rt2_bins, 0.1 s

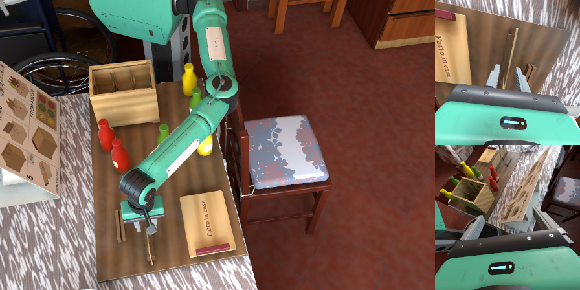R 426 -343 378, 35 68 -64, 88 -48 -2, 110. L 788 337 100, 1 -1 -100, 51 -86 1, 34. Base. Camera 1305 710 1281, -58 -19 -79, -33 94 2

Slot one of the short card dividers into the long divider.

0 128 128 128 128 128 128 0 128 128 128 128 128 128 255 128 128 128
